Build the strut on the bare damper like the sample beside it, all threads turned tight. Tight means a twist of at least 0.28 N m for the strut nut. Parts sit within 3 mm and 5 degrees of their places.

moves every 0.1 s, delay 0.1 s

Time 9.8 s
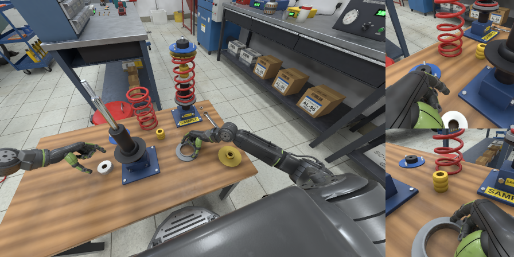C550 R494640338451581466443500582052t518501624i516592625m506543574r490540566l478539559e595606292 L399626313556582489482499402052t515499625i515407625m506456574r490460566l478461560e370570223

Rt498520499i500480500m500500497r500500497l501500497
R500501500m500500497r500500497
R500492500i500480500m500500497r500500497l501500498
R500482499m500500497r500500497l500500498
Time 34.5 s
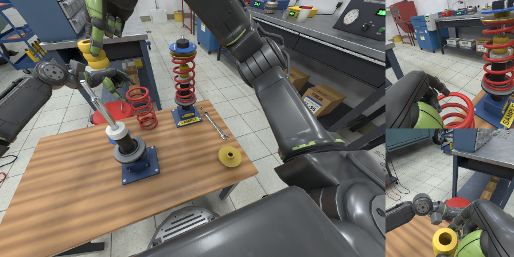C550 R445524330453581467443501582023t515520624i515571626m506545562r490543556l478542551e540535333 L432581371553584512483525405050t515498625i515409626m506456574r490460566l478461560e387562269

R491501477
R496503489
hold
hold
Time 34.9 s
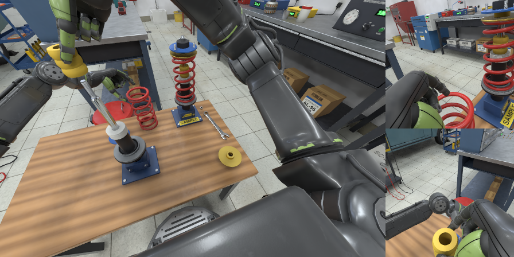C550 R440523320453582467443501582023t515520624i515571626m506545562r490543556l478542551e535533331 L432581371553584512483525405050t515498625i515409626m506456574r490460566l478461560e387562270

hold
R502507499501500500500
R502517500502500500500
R501524500
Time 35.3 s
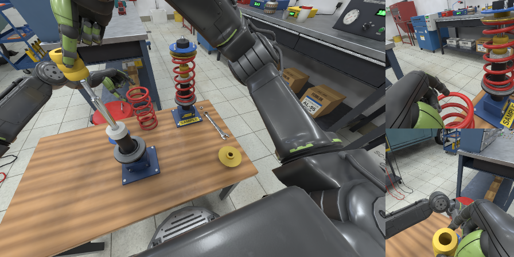C550 R440526320453582467443500582023t515520624i515571626m506545562r490543556l478542551e535534332 L432581371553584512483525405050t515498625i515409626m506456574r490460566l478461560e387562269

R501527500
R502528500e508518504
R502529499e508516503
R501532499
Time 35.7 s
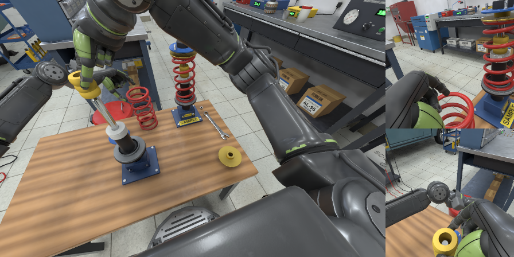C550 R440538320453582468443499582023t515520624i515571626m506545562r490543556l478542551e538541333 L432581371553584512483525405050t515498625i515409626m506456574r490460566l478461560e387562269

R501535499
R501536499
R501537500
R501537499
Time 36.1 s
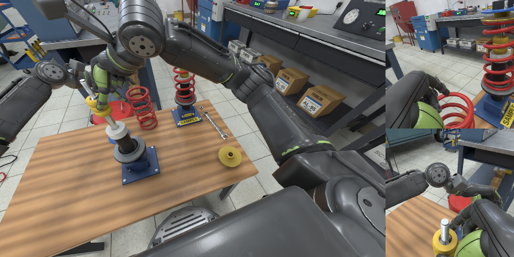C550 R440554320453582468443499582023t515520624i515571626m506545562r490543556l478542551e541551334 L432581371553584512483525405050t515498625i515409626m506456574r490460566l478461560e387562269

R502534499
R501525499
R501515499
R501506499
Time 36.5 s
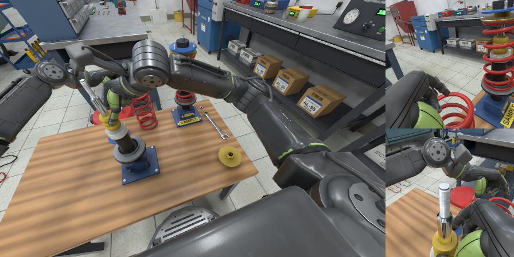C550 R440567320453582468443499582023t515520624i515571626m506545562r490543556l478542551e544560334 L432581371553584512483525405050t515498625i515409626m506456574r490460566l478461560e387562269

hold
hold
Rt500509499i501491498 Lt500490500i501511500
Rt500501500i500499500
Rt500498500i500502500 Lt500490500i500510500
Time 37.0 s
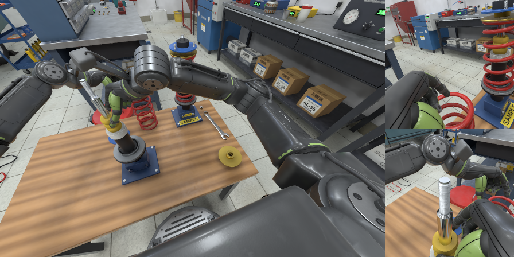C550 R440568320453582468443499582024t515520624i515572626m506545562r490543556l478542551e544561334 L432581371553584512483525405042t515493625i515415626m506456574r490460566l478461560e387562269

Rt500496500i500504500 Lt500491500i500511500
Rt500490500i500512500m500499503r500499502l500499501 Lt500491500i500505500
Rt500490500m500499507r500496503l500500503 Lt500491500i500506500
Rt500495500i500507500m500498507r500499505l500499504 Lt500499499i500505499r500500499l501500499
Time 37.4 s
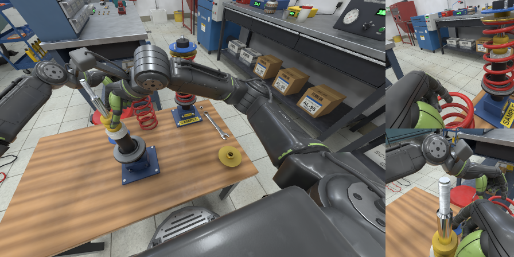C550 R440568320453582468443499582035t515513624i514580626m506544564r490542557l478541552e544561334 L432581371553584512483525405026t515482625i515425626m506456574r490460566l478461560e387562269

R501499500i500501500m500499507r500499503 Lt500495498i500512498m500500498r500500498l501499498
Rm500500505r500501505l501498505 Lt500497499i500503499m500500499r500500499l500500499
Rl501498503 Lt501491499i501506499m500500498r500500499l500500499
Rm500501502r500501503l501499503 Lt500501501i500495501m500500501r500500501l500500501
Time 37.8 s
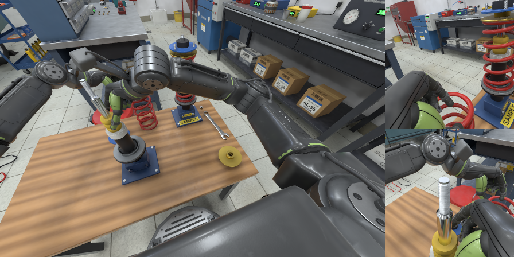C550 R440568320453582468443499582039t515510624i514584626m506543573r490541562l478540557e544561334 L432581371553584512483525405017t515477623i515433624m506457573r490460565l479461559e387562269

Rr500500502 L501498500
R504495502l500500501 Lt499504501i499495501m500500502
R508488506r500499501l500500501 L501498499
R512482513r500499501
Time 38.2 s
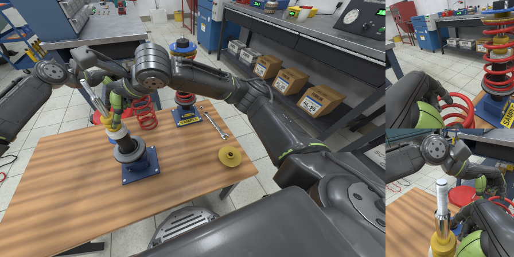C550 R441567321453582468443499582039t515510624i514584626m506544574r490541565l479539559e545561334 L432581371553584512483525405020t515478624i515429625m506457574r490460566l479461559e387562270

R516481522500501500500
R517484533500503500500
R517487542500507501500e517493500
R515492548500511501500e514494500
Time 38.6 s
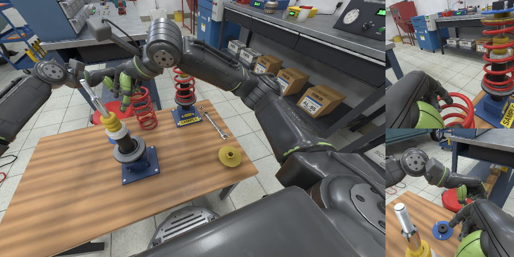C550 R448560335451582471448499585039t515510624i514584626m506544574r490540566l479539560e552558335 L432582371553584512483525405020t515478625i515429625m506457574r490460566l479461559e387562269

R511497549499514501500e509497500
R507500546499516501500
R502498540500518501500
R498500535500518501500
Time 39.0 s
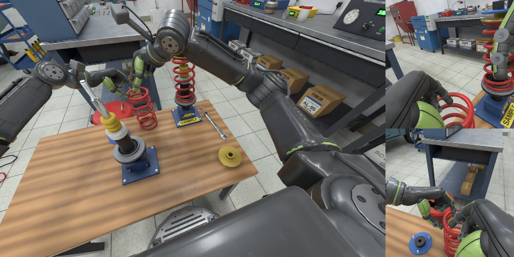C550 R451559354445581480465500594039t515510624i514584626m506544574r490540566l479539560e554557334 L432581371553584512483525405020t515478625i515429625m506457574r490460566l479461559e387562269

R495502532500518501500
R493505531500519502500
R491507531500519502500
R488513535500518501500e476498499
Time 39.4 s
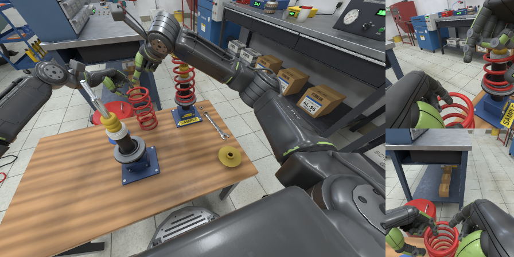C550 R448561369440580495492500600039t515510624i514584626m506544574r490540566l479539560e549556335 L432581371553584512483525405020t515478625i515429625m506457574r490460566l479461559e387562269

R485519539500516501500
R485525538500514502500
R487529535500510501500
R490529528501506500500
